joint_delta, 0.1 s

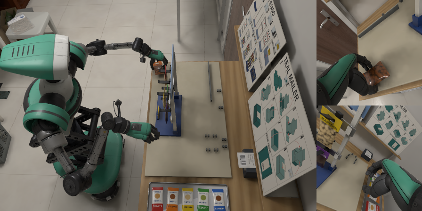R joints 59 50 -14 124 46 -97 35, 545 -256 1033, 26 0 -97, 97 0 26, 30, tips 15 24 125, 23 69 125, 7 69 125, -10 40 66, -21 39 59. L joints 31 52 -9 116 39 -84 33, 547 331 847, 2 1 -100, -99 -15 -2, 52, tips 15 -7 124, 24 -75 126, 7 -74 125, -10 -40 62, -21 -39 56. Torso joints 167. Base. Camera 685 -817 2079, -9 57 -82, 100 4 -7

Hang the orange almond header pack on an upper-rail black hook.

R500500500500500500500499t500500500m500499501r500500500l500500500 L527500491517499476500485t501487500i499508499m500507499r500500497l500499498
